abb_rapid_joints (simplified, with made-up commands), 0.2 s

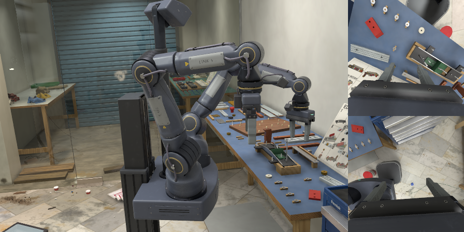R joints 21 -13 9 92 -18 96 -15, 289 -370 1213, 0 0 -100, 0 -100 0, 110. L joints -11 36 7 78 -24 74 -114, 528 132 1041, -1 0 -100, -65 76 1, 62. Torso joints 533. Base. Camera 228 -1295 1499, -16 96 -24, 99 15 -6
T_ROB_R: MoveAbsJ [21.3,-13.3,8.9,92.0,-17.6,96.3,-15.2], v10, fine, tool0;
T_ROB_R: g_MoveTo 110.0;
T_ROB_L: MoveAbsJ [-11.1,36.3,6.6,77.8,-24.1,73.8,-114.5], v10, fine, tool0;
T_ROB_L: g_MoveTo 61.5;
Set_torso [532.7];
Set_base [0.0,0.0,0.0];

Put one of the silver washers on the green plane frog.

T_ROB_L: MoveAbsJ [-10.6,43.1,9.0,77.3,-27.1,68.6,-123.1], v300, fine, tool0;
Set_base [0.2,-0.1,0.0];
